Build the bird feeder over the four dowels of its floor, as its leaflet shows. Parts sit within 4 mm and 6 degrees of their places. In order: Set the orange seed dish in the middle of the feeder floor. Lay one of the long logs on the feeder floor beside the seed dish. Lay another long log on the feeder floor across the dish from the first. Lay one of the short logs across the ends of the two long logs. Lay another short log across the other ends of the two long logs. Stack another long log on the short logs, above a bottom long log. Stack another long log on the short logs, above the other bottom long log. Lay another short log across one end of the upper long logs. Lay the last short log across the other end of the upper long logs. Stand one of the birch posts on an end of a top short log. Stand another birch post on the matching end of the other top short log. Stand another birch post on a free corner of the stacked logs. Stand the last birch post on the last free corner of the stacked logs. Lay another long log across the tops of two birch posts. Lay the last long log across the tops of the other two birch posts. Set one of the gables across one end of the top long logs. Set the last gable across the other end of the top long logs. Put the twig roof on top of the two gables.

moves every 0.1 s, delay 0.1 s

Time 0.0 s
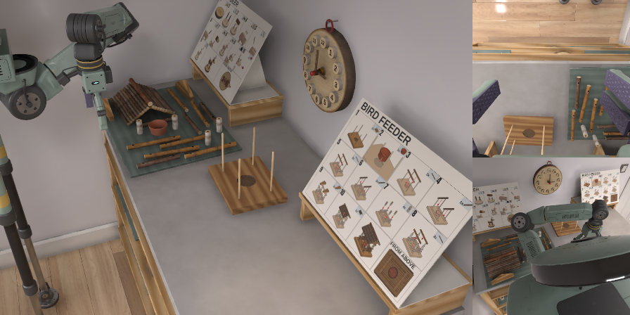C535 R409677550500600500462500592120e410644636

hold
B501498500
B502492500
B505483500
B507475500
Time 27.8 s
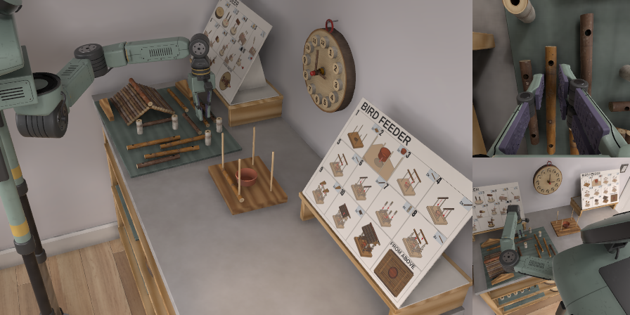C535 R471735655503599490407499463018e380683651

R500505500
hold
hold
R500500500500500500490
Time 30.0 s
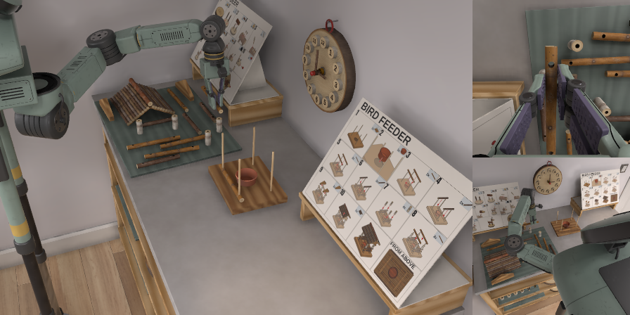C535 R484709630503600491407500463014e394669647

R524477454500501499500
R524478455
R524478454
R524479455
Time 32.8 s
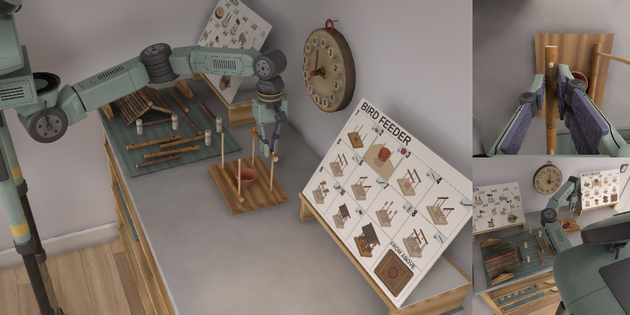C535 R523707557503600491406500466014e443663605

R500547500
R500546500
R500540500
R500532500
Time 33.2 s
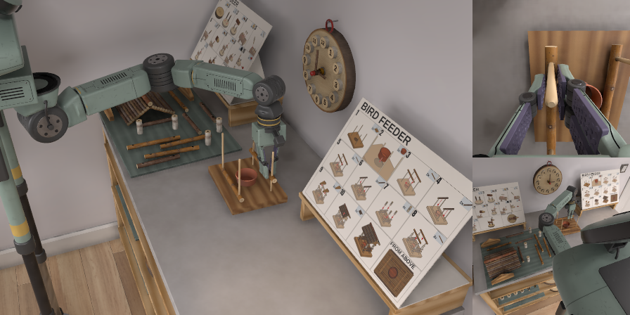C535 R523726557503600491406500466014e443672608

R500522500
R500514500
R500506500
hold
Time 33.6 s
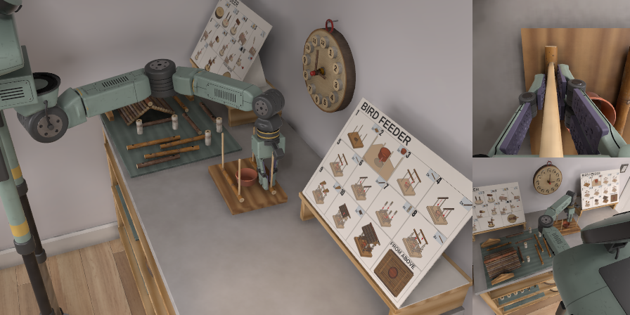C535 R523734557503600491406500466014e443677609

hold
R500501500500500500510
R500501500500500500507
R500501500
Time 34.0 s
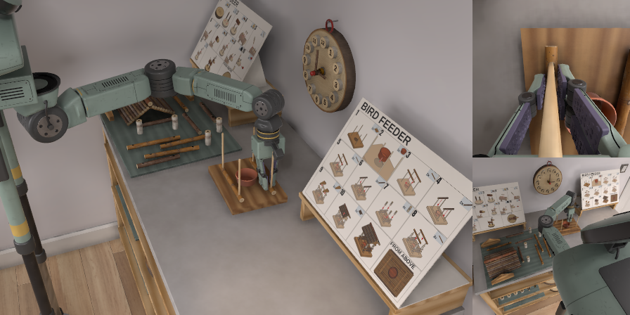C535 R523735557503600491406500466017e443677609

hold
R500497500
R500488500
R500473500
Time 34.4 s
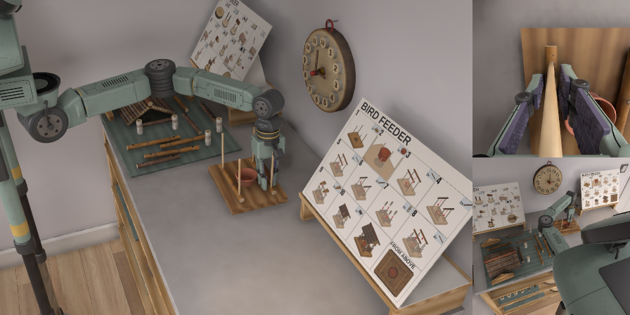C535 R523734557503600491406500466021e443677608

R500457500
R500448499
R500444500
R500443500
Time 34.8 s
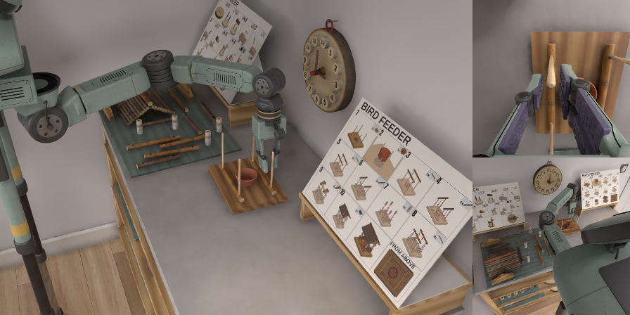C535 R523716557503600491406500466021e443669607

R500441500
R498445504
R495449513
R489466526501499500503
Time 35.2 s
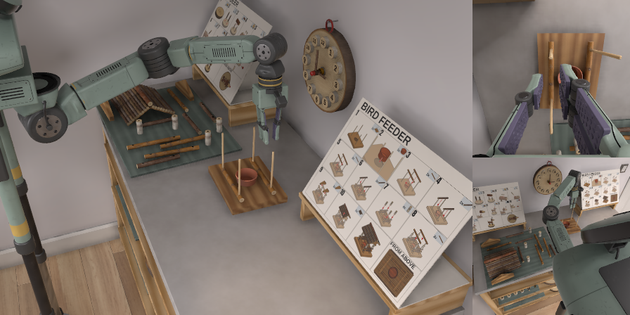C535 R523692558503600491406500466021e443658602

R483488541
R479507549501499501500
R478515553501499501500
R478515551501499501500
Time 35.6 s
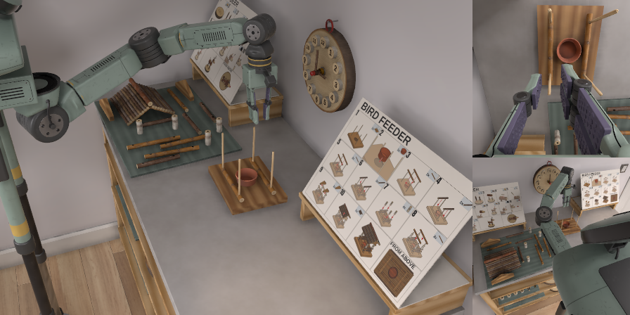C535 R515688575503600492407500465024e435654612

R477515552501499501500
R477515552501499501500
R478515553501499501500
R478514551502499501500
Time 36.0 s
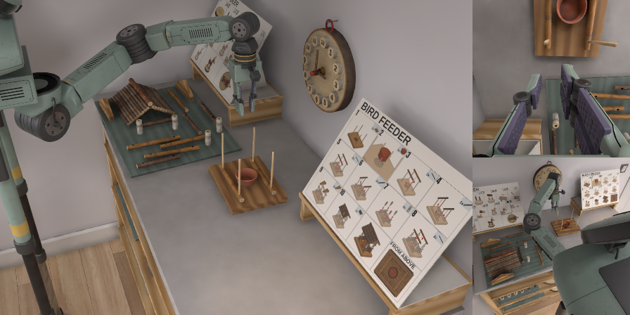C535 R506694597503600494407501463024e423657627

R478514551
R478515552501499501500
R478514551501499501500
R478514551502499501500
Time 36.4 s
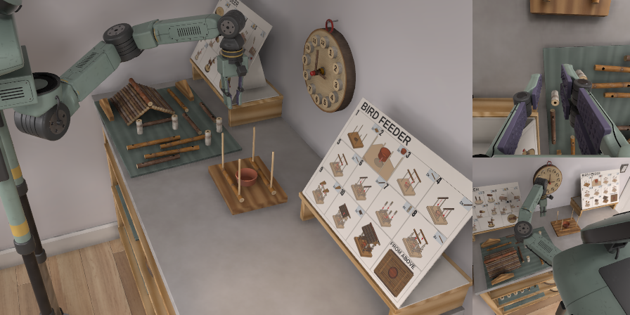C535 R496700618502600495408500462024e410661637

R478514551502499501500
R478515551501499501500e475513514
R478515552501499501500
R478515550501499501500
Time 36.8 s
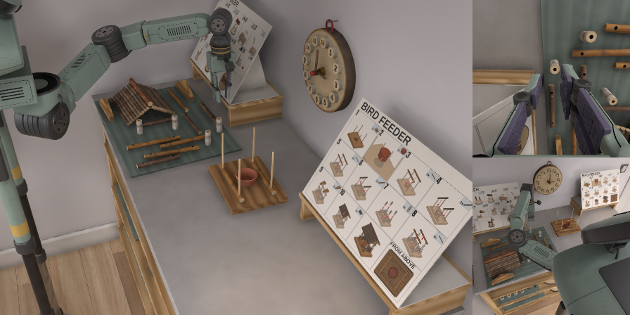C535 R487706640501600497408500461024e399665644

R478517551502498501500
R480519546
R484518538
R488515528501500500500
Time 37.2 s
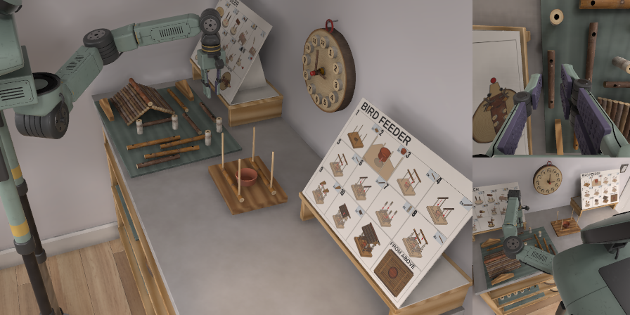C535 R478713659501600498409500459024e391669648

R492511519
R496506510
R498502504501499500500
hold
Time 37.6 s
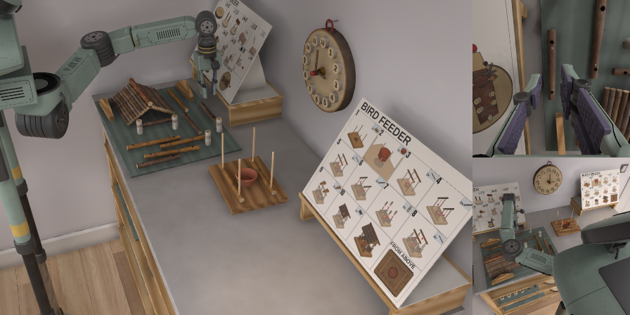C535 R475718667501600499409500459024e388672649

R500500499
hold
R501505499500500501500
R501512498
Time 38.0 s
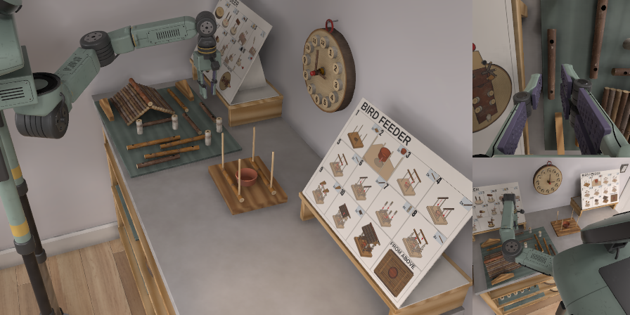C535 R475718666501600500409500458024e387672649

R501523498
R500531499
R500535500
R500532500
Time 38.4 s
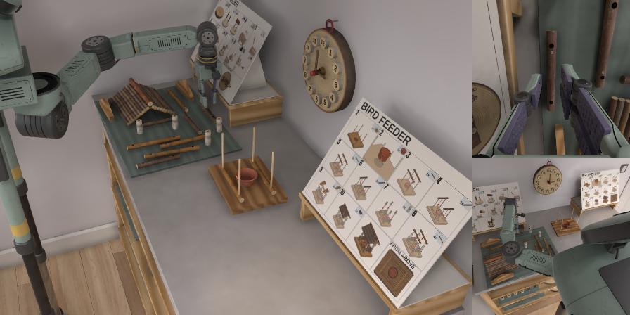C535 R475728666500600500409500458024e387676649

R500525500501500500500
R500516499
R500509500
hold
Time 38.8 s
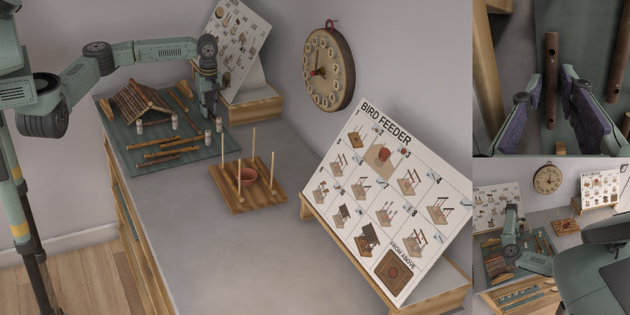C535 R475737666500600501409500458024e387681650

R500500500
R500500499500500500484
hold
hold
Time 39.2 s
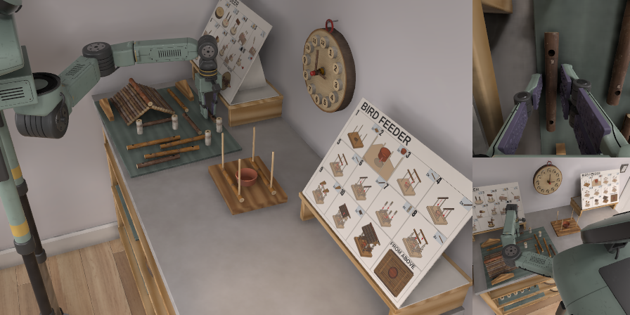C535 R475738666500600501409500458020e387681650

hold
hold
hold
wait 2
R500492500
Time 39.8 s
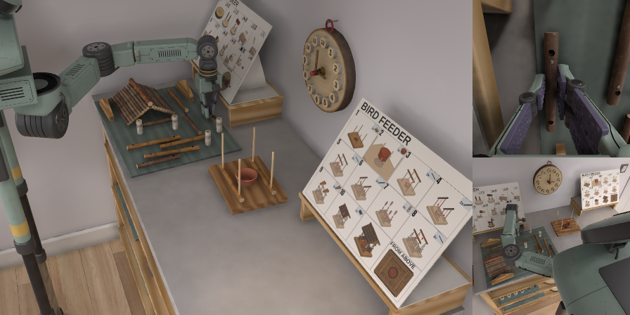C535 R475738666500600501409500458014e387681650

R501483498500501500500
R502468492500503500500
R504458485500506500500
R507454477500509500500
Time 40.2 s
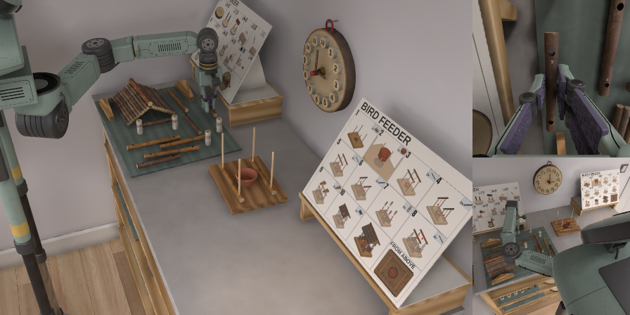C535 R476729664500600501408500461014e387678650

R509456470500512500500
R511461463500515501500
R513466458499517501500e514473490
R514475454499518500500e515476490
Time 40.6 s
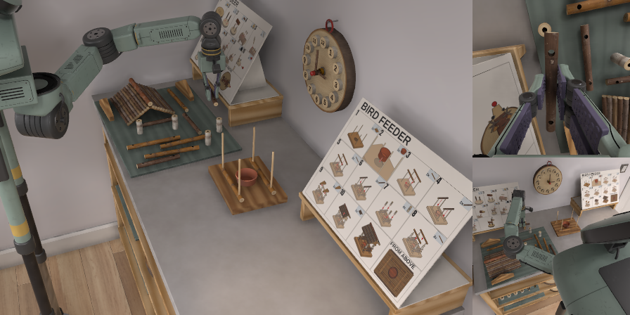C535 R480711650500600501402500479014e391668648

R514481452500518500500
R514485452500519500500
R514486453499519500500
R514487451499519500500
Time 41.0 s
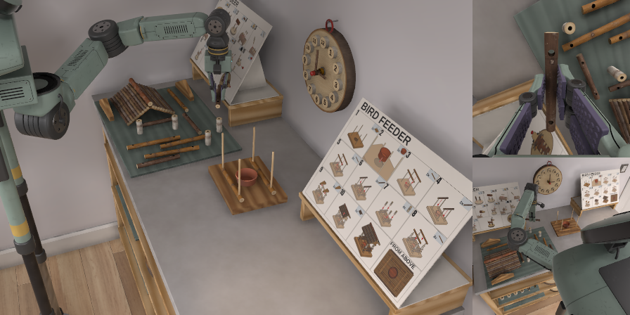C535 R486703631500600501400500506014e397661643

R514487451500519500500
R515486451500519500500
R514486452499519500500
R514487452499519500500
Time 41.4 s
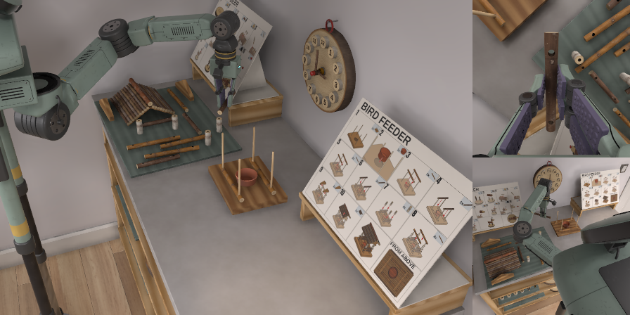C535 R492697610500600501406500533014e407658638

R514489452500519500500
R515492451500519500500
R515495451500519500500
R514499451500519500500
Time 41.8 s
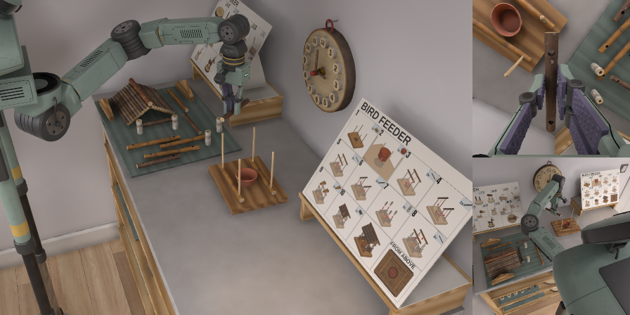C535 R498693590500600501418499557014e419656630

R514501451500519500500
R514503452499519499500
R514504452499519499500
R514505453500519500500
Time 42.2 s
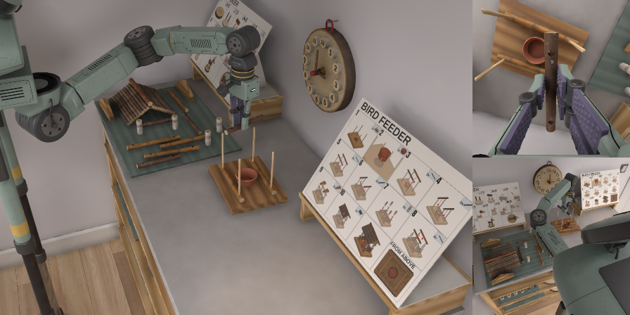C535 R504694569500600501437500578014e430656619

R514506453500519500500
R512506459500516499500
R510505467500513499500
R507504476499509500500
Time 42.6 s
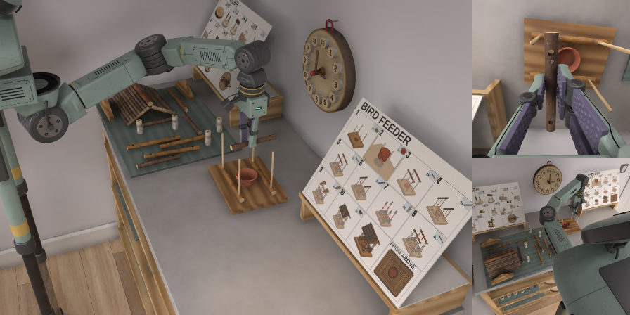C535 R510696551500600501459499591014e440657606

R504503485499506500500
R502501493
hold
R500500500
